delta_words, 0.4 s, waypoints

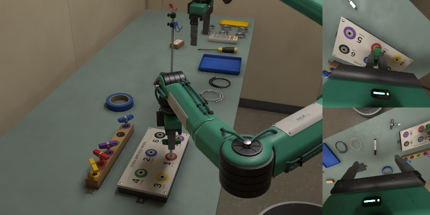R 136 434 1168, 0 100 0, -42 0 -91, 110. L 33 674 869, 0 100 0, 8 0 -100, 12. Camera 760, 0 53 85, 100 0 0

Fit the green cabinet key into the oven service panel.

R right 0 tipaway 0 L down 8 away 1 tipaway 0 close 12
